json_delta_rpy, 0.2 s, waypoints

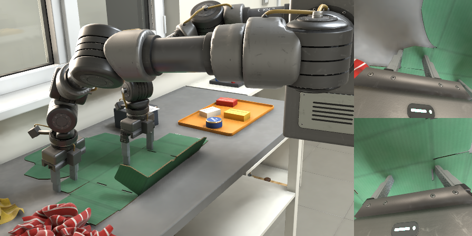R 617 -54 15, 6 -1 -100, -7 -100 0, 109. L 699 184 19, 20 -9 -97, -7 -99 8, 52. Base. Camera -42 932 547, 44 -83 -34, -89 -45 -4

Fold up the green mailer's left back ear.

{"right": {"position": {"x": -1.3, "y": -0.1, "z": -17.0}, "rotation": {"roll": -0.1, "pitch": 0.3, "yaw": 0.3}, "grip": 1.00}, "left": {"position": {"x": 1.8, "y": -9.7, "z": 12.1}, "rotation": {"roll": -1.0, "pitch": 0.2, "yaw": -0.2}, "grip": 0.46}}
